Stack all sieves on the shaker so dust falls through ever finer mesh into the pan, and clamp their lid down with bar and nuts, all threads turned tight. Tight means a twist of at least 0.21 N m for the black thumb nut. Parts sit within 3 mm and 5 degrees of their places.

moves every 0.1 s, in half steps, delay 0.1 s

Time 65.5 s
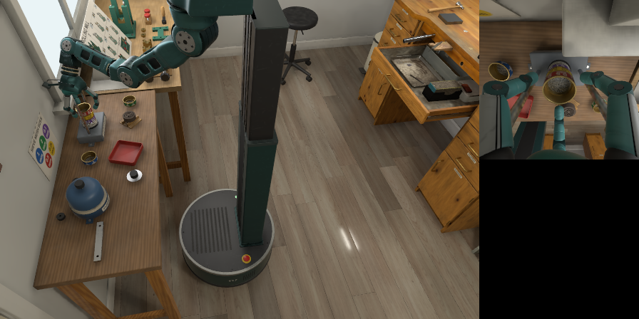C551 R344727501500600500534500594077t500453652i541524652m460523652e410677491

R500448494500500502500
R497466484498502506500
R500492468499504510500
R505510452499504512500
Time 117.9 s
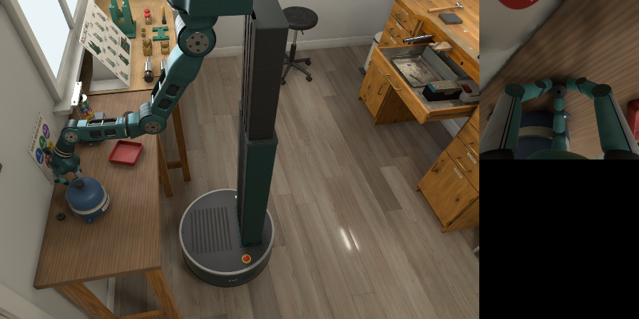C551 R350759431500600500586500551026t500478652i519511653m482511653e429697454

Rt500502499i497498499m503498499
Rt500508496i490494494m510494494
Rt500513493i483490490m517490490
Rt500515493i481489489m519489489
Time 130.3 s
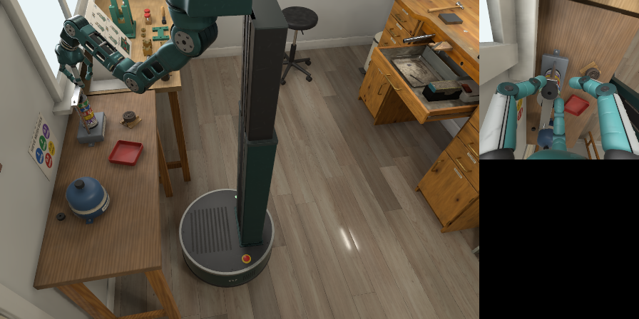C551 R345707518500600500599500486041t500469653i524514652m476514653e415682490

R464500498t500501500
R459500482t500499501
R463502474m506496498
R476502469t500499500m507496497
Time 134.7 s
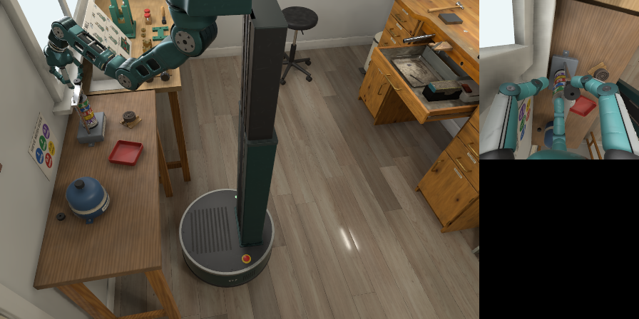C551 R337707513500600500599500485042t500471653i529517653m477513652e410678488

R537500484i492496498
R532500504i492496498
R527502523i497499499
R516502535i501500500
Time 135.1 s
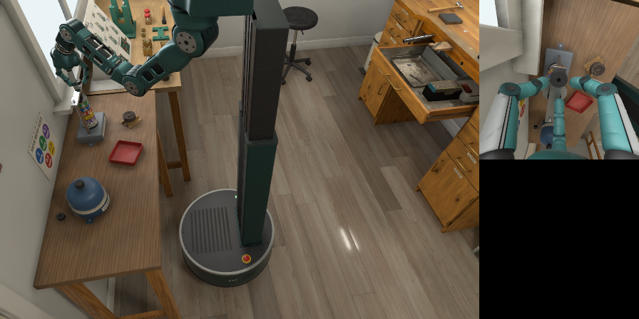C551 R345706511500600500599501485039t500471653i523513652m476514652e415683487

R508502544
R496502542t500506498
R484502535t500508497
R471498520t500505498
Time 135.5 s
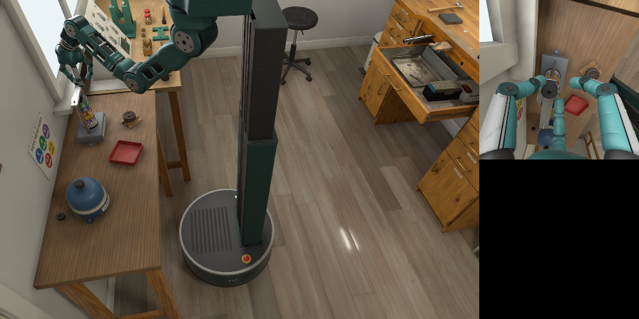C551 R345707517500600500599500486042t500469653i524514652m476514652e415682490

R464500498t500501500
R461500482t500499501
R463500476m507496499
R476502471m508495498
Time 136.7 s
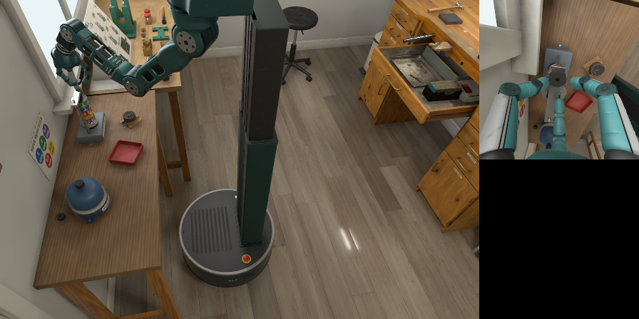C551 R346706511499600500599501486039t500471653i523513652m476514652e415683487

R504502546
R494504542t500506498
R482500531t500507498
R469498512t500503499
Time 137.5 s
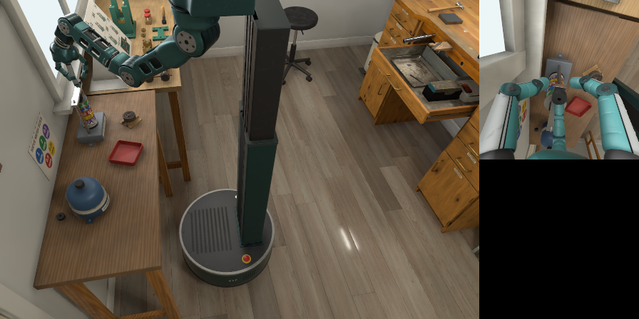C551 R338706517500600500599500486043t500472653i524514652m472516653e410676490

R502500466m503498500
R522498469
R534500470m499501501
R537500478i493496499
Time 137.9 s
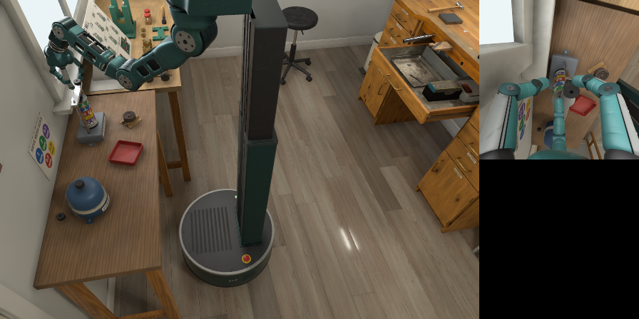C551 R339707512500600500599500485043t500472652i530517653m476514653e412680487

R536500494i492495499
R531502516i495497499
R522502533i499500500
R510502542i501501500
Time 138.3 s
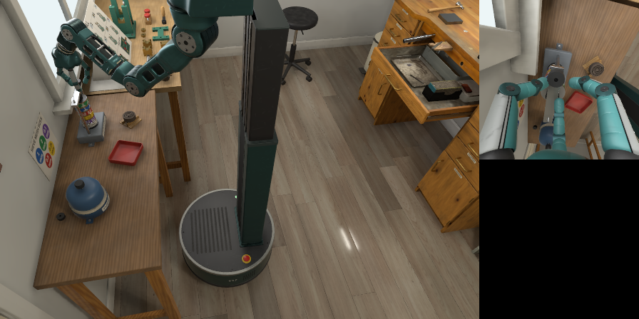C551 R346706511499600500599501486040t500470653i523513652m476514653e416683488

R500502546
R490502539t500507499
R477500525t500507499
R466500506t500502500
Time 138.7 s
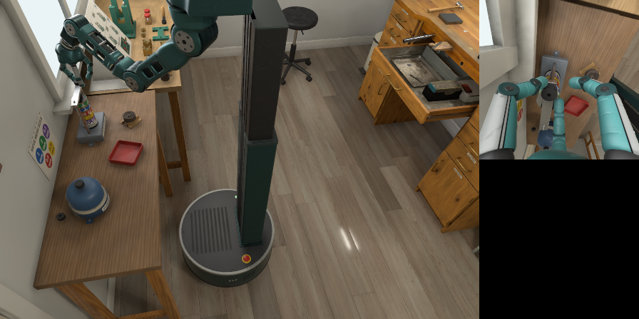C551 R344707520500600500599500485039t500472652i524514652m476514653e413680492

R459498490t500499500
R459500476m504497498
R458500464m506496498
R480504463m508496497
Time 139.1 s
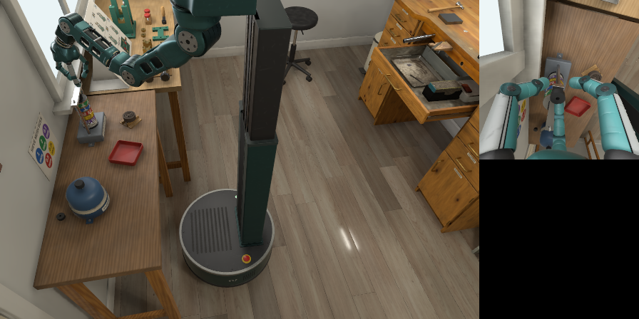C551 R340706518500600500599500486044t500472652i524514652m470517654e410677491

R504502464m503498499
R526498469m500500501
R541500472m499501501
R541500484i492495498
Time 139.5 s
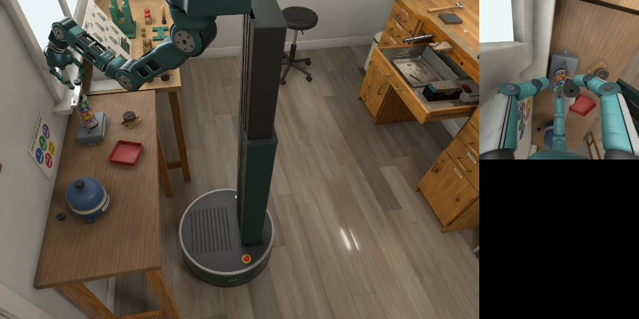C551 R340706512500600500599500486044t500472652i531518654m476514652e412681487

R534500500i492495498
R525504521i498499499
R516504535
R506502544
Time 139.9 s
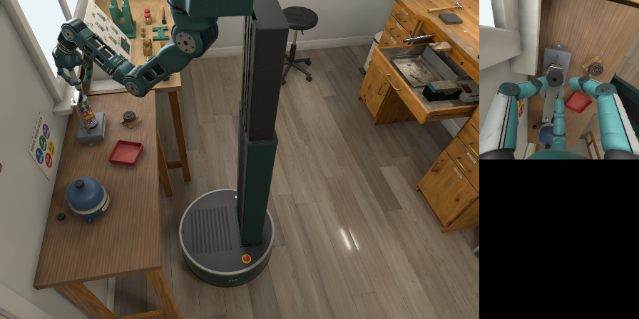C551 R346706511499600500599501486039t500470653i523513652m476514653e415684487

R500502548t500505499i501501501
R498502534
R495498510t500506499
R492500494t500501500
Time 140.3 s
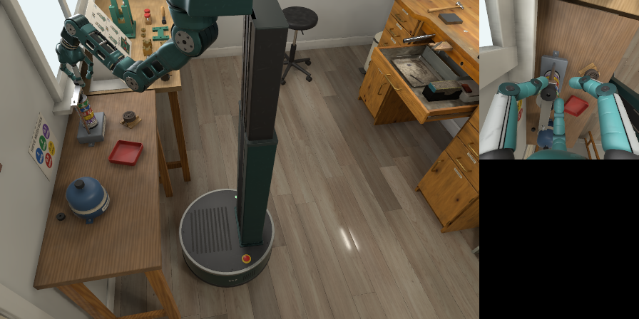C551 R345707519500600499599500485040t500472652i525514653m476514653e414681491

hold
R498500496t500498500
hold
hold
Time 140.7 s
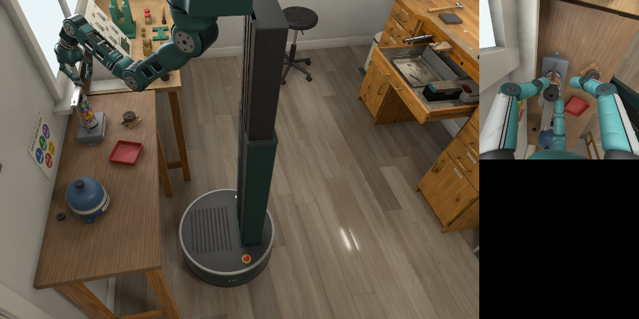C551 R344707518500600500599500485039t500472652i525514653m476514653e414681491

hold
hold
R500500498
hold
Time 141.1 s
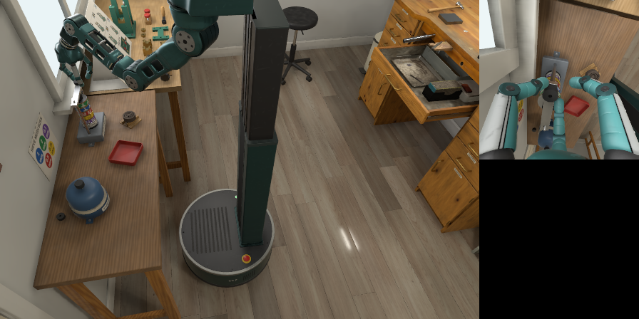C551 R345707518500600500599500485040t500471652i525514653m476514653e414681491

hold
hold
R480500505
R458500504
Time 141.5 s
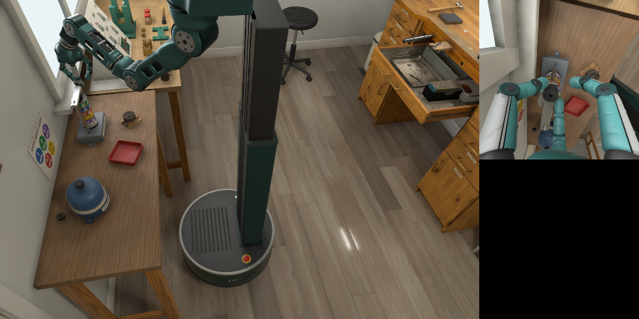C551 R344707518500600500599500485040t500471652i525514653m476514653e413680491

R460498492
R473500481
R495500482m506496498
R519500487m503499499
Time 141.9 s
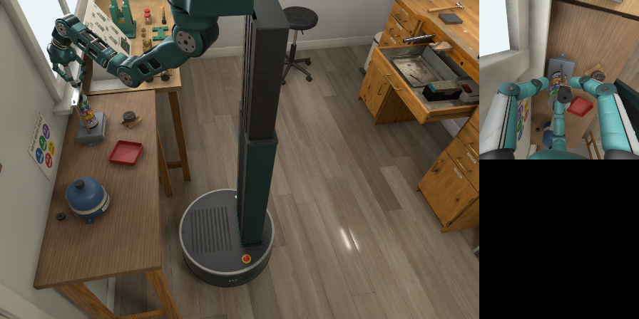C551 R338707516500600500599500485042t500471652i525514653m474515653e410677490

R526500493500492502500m501500500
R522498499500482502500
R512500501500470502500
R502500502500456504500
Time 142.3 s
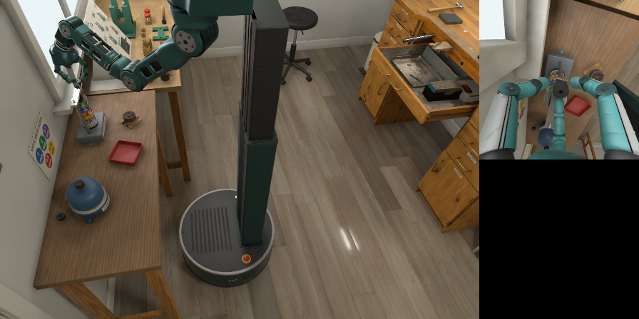C551 R342707515499600500600501492040t500471652i525514653m476514653e413680490

R498502500500442504500
R500500500500432506500
R502498500500426506500
R502498502502422508500
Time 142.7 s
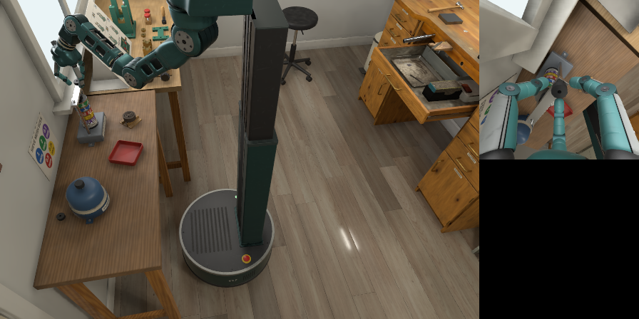C551 R342707515495600500592504540040t500471652i525514653m476514653e413678495

R500498502502424508500
R500500500502430506500
R500498500504438506500
R500500500504448506500
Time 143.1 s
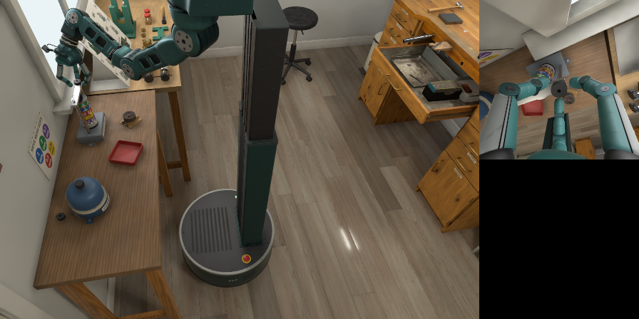C551 R342706515491600498562507578040t500471652i525514653m476514653e411674498

R500500500502464504500
R500498500502478502500
R502498500500490502500
R500500500500496500500
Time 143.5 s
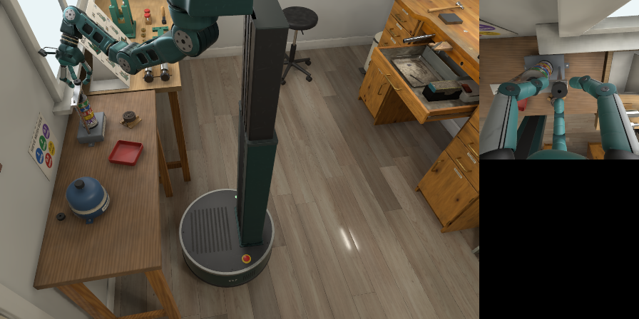C551 R342706515488599498536506593040t500471652i525514653m476514653e409670500

hold
hold
hold
hold
Rt500505500i495497500m505497500
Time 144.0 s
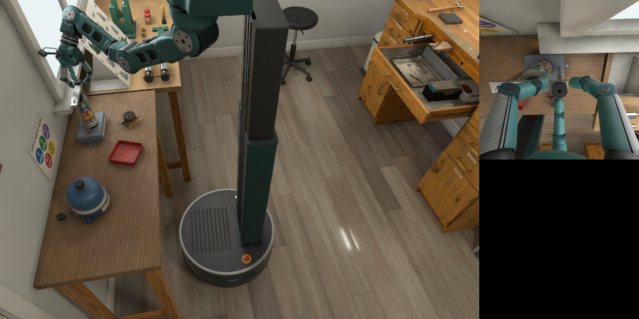C551 R342706515488599498534506594040t500471652i525514653m476514653e409669500

hold
Rt500505500i495497500m505497500
Rt500505500i495497500m505497500
Rt500505500i495497500m505497500
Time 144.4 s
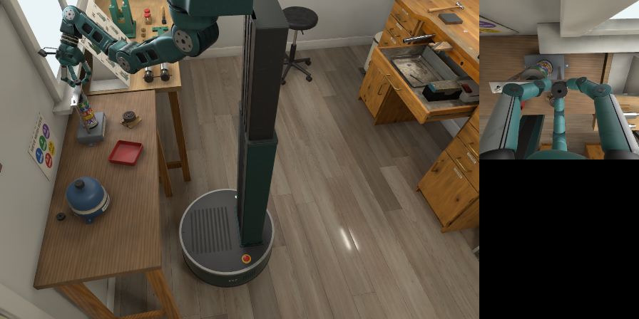C551 R342706515488599498534506594029t500477652i520511653m481511653e409669500

Rt500505500i495497500m505497500
Rt500505500i499499499m501500499
Rt500505498i492495496m508495496
Rt500513493i481489489m519489489
Rt500521488i471483481m529483481
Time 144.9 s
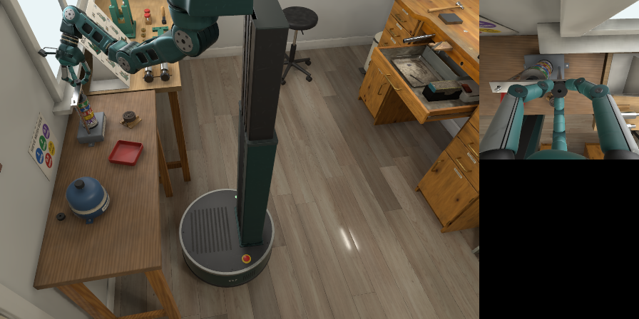C551 R342706515488599498534506594022t500481652i517510653m483510653e409669500

R500500500500504500500t500522487i470483479m530483479
R500498498500512500500
R500498498500526500500m528484480
R500498498500542500500
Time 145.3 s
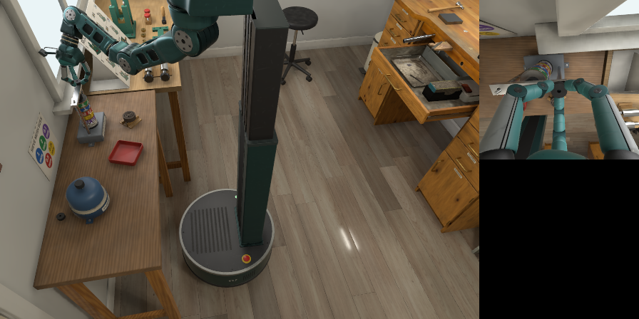C551 R342707515489599499543506590020t500482652i516509652m484509652e410671500

R500498498500556502500
R500498498500568502500
R500498498500576500500
R500498498500582500500
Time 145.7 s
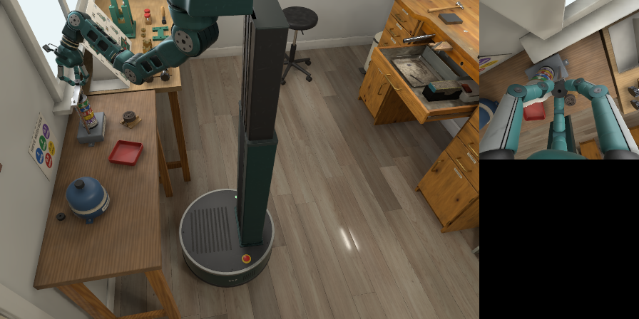C551 R342707515490599504580506560020t500482652i516509653m484509652e414679494

R500498500500584500500
R500498500502582502500
R500498502502574502500t500520489m527485482
R502498502500564500500
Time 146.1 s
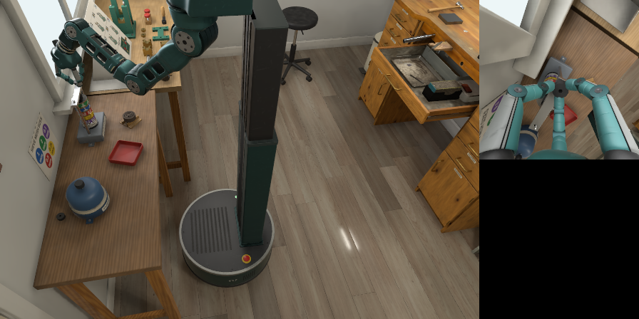C551 R342707514493599510600506506020t500483651i518510653m485508651e416684487

R502498502500552500500
R502498504500536500500m526486483
R504498504500520500500
hold
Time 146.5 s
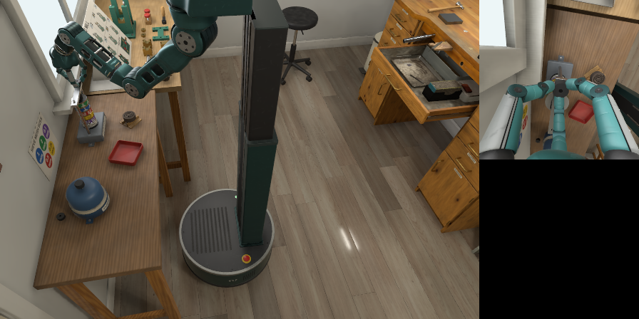C551 R341707514496599511598506479020t500483651i518511653m485508651e415684485

hold
R504498502500504500500t500515492i475486485m521489488
Rt500505498i491495496m508496497
Rt500499500i501500500m500500499
Rt500499500i501501500m500500499
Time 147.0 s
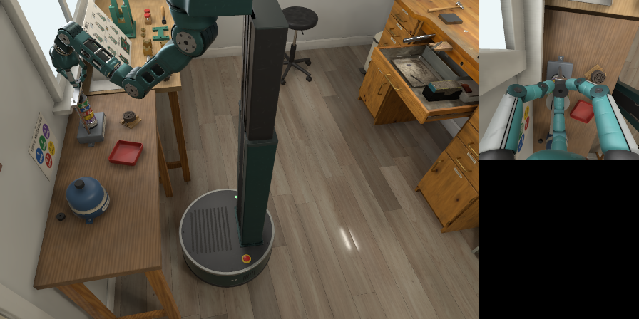C551 R341706515496599511597506478022t500482652i518510653m484509652e415684485

Rt500499499i502501500m500500499
R502502500t500499500i503501500m499500500
Rt500495500i506503500m495503500
Rt500492500m492504500
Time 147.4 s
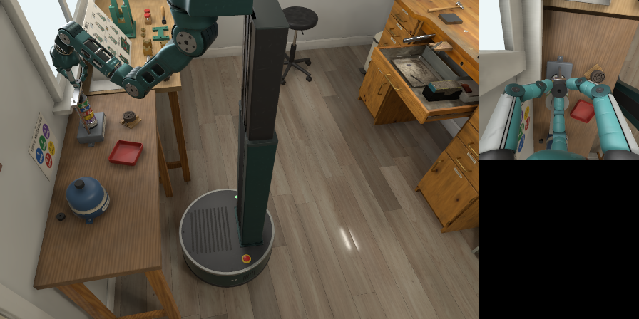C551 R342706515496599511597506477027t500479652i520512653m482510652e415684485

Rt500492500i504502499
Rt500497500m497502500
Rt500500501
hold
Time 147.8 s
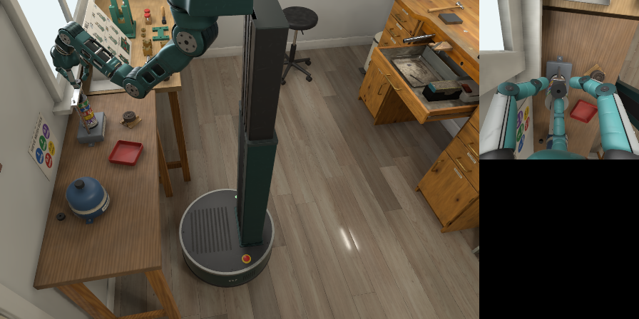C551 R342706515496599511597506477040t500472653i525514652m476514652e415684485

Rm499500501
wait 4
R500502498
Rm498501501
hold
hold
R498502500500492498500
R498502500498480496500m497502501
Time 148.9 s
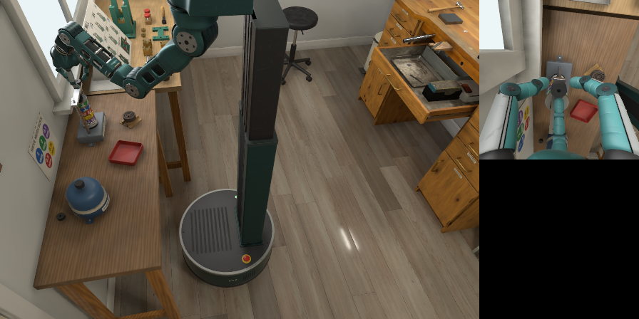C551 R342706514496599511597506478039t500472653i525514652m477513652e415684484

R500502500496464494500
R500502502496450494500
R500502504494440494500m497502501
R500502502492436494500
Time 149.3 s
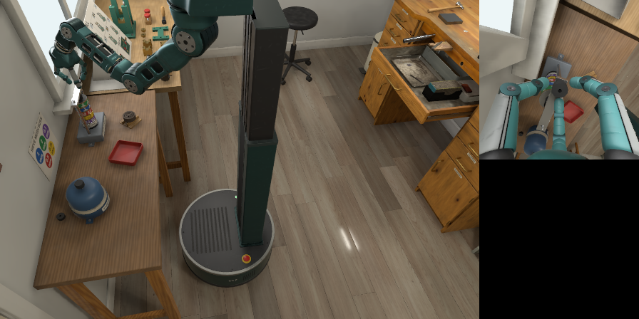C551 R342707514498600506599501515040t500472653i525514652m475514652e413681490

R500502502492438494500
R498502502494444496500
R498500502494458498500m501499500
R500500500496474498500m502499499
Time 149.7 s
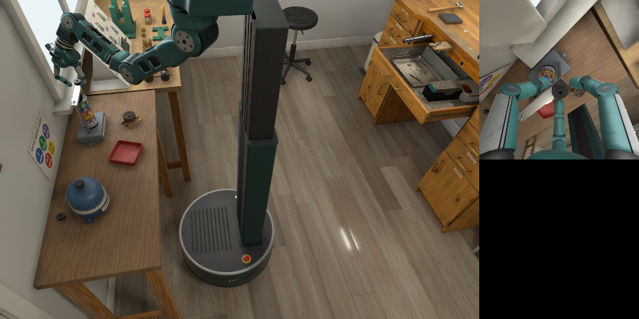C551 R342707515500600501585500553042t500472653i525514652m474515653e411675495

R500498500498488500500
hold
R500500500500500500500
hold
R500500500t500503500i498499500m502499500
Rt500506500i496498500m504498500
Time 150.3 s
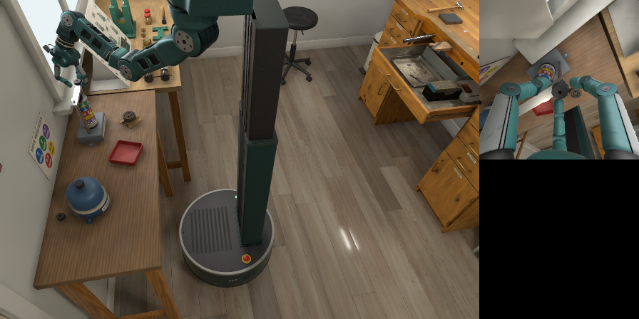C551 R342707515500600500582500558040t500472653i525514652m475514652e410674496

hold
Rt500506500i496498500m504498500
Rt500506500i496498500m504498500
Rt500505500i496498500m504498500
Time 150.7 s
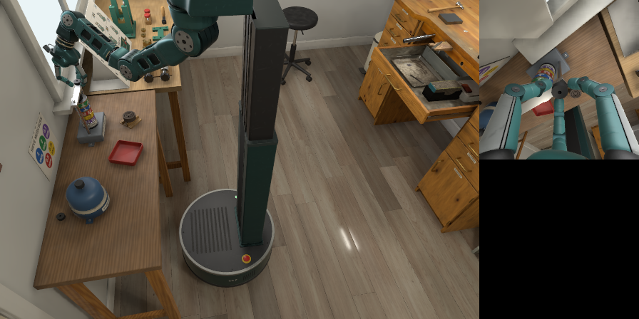C551 R342707515500600500582500558031t500478653i521512652m479512652e410674496

Rt500500499i496498500m504498500
Ri496497500m504498500
Ri500500499m502499500
Rt500511496i489494495m510494495
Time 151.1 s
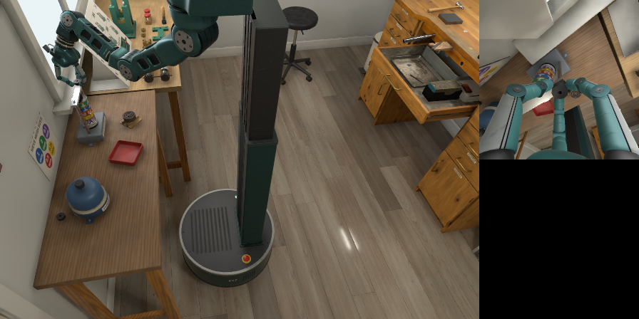C551 R342707515500600500582500558025t500479652i518511653m483510653e410674496

Rt500520491i479488487m520488487
Rt500523489i475485484m523486484
Rt500517492i480488488m519488488
R502498500500508500500t500519491i478487487m522487486
R502498500500518500500t500521489i476486484m525485483
